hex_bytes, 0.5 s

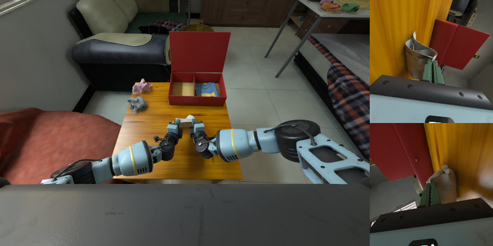R 51 596 381, -18 36 92, 0 93 -36, 2. L -38 593 375, 20 34 92, -1 -94 35, 3. Base. Head 0 58. Camera 1217, 0 85 53, 100 0 0

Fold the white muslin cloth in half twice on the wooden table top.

7C3A0B6AB7B27FE80BFAF7BD6056AA84B8177F6FC7800800800800800
